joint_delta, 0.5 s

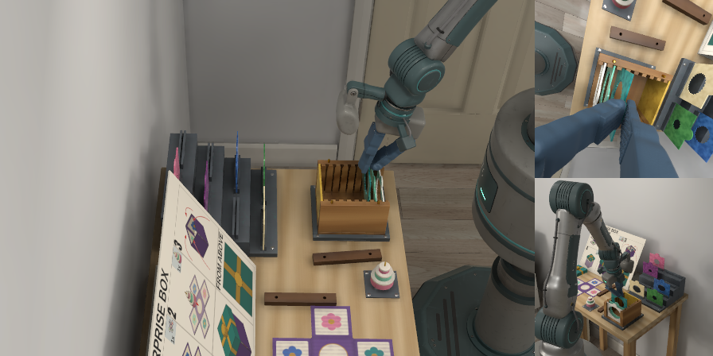R joints -23 13 131 -12 23 120, 441 156 946, 24 1 -97, 97 7 24, 1. Torso joints 158. Camera 576 1346 2122, 3 -69 -72, -100 -7 2

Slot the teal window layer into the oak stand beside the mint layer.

R520579432604594383512
